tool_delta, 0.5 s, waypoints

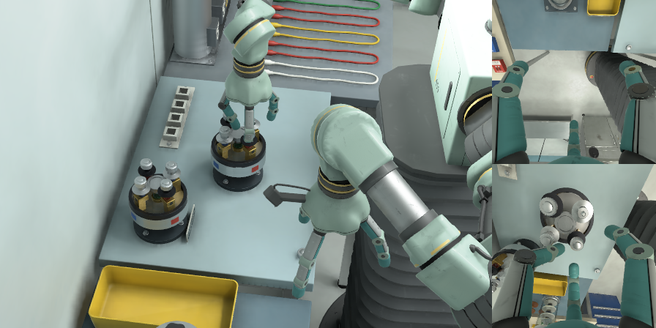R 21 1093 1220, 0 100 0, 89 0 -45, 60, tips 0 -25 146, 60 24 149, -21 12 147. L 140 935 764, 0 100 0, -40 0 92, 142, tips 0 82 147, 71 -41 147, -71 -41 147. Base. Camera 1266, 1 70 71, 100 -2 0

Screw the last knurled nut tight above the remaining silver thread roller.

R512498495500501500475t500500500i463489498m500500500 L504499502500500500500 B500500501
